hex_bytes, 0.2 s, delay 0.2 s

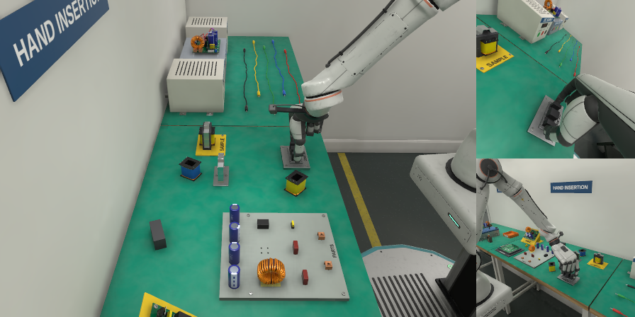R 183 652 930, 0 100 0, 1 0 100, 37, tips 21 27 176, 22 107 178, 9 64 89, -14 60 80, -31 59 73. Camera 690, 1 60 80, 100 -1 0

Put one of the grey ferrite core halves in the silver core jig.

7FE8047FE800800800B207FF78780D7FC87780E8008008008027EC802800800800
